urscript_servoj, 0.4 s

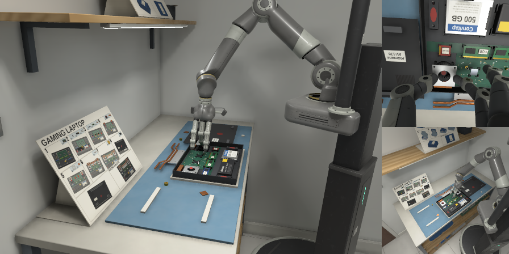R joints -11 44 25 111 -43 37 -70, 492 271 76, 1 1 -100, -50 87 1, 35, tips 0 -30 176, 30 94 176, 0 28 178, -30 94 176. Torso joints 874. Base. Camera -390 1315 593, 64 -70 -32, -73 -68 2
servoj([-0.1930, 0.7619, 0.4435, 1.9326, -0.7487, 0.6481, -1.2272])
rq_move(197)
set_thumb([0.000, -0.030, 0.176])
set_index([0.030, 0.094, 0.176])
set_middle([0.000, 0.028, 0.178])
set_ring([-0.030, 0.094, 0.176])
set_torso([0.874])
set_base([0.000, 0.000, 0.0000])

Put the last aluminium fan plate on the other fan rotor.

servoj([-0.2028, 0.7752, 0.4303, 1.9309, -0.7563, 0.6293, -1.2096])
rq_move(222)
set_thumb([0.000, -0.017, 0.172])
set_middle([0.000, 0.009, 0.171])
set_ring([-0.030, 0.094, 0.177])
set_base([0.000, 0.000, -0.0002])
